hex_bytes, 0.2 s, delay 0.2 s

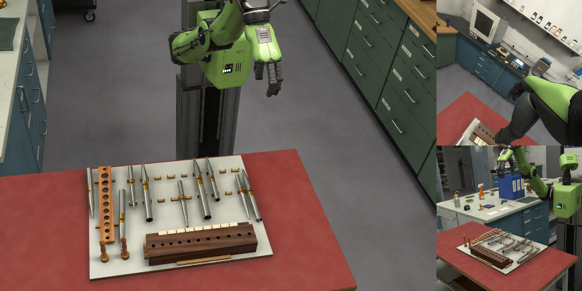R 161 689 976, 4 100 2, 28 1 -96, 77, tips 15 0 124, 24 90 125, 6 94 125, -10 40 66. Base. Camera 2167, 4 68 73, 100 -6 0

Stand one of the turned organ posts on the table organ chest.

64F8FA93B83885A8C596280185380080279D80280079B801800800800800800800
